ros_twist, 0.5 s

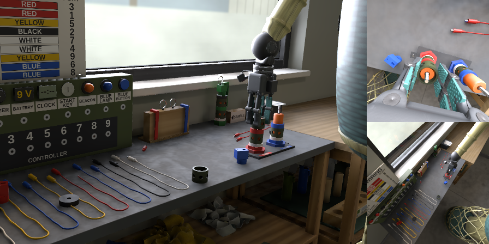R 533 -428 118, 0 1 -100, -21 -98 -1, 40. Base. Camera 5 784 423, 54 -80 -24, -82 -57 5

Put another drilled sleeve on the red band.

twist: {linear: {x: 0.001, y: -0.001, z: -0.006}, angular: {x: -0.01, y: 0.00, z: 0.00}}
gripper: {position: 0.001}
cmd_vel: {linear: {x: 0.000, y: 0.000}, angular: {z: 0.000}}
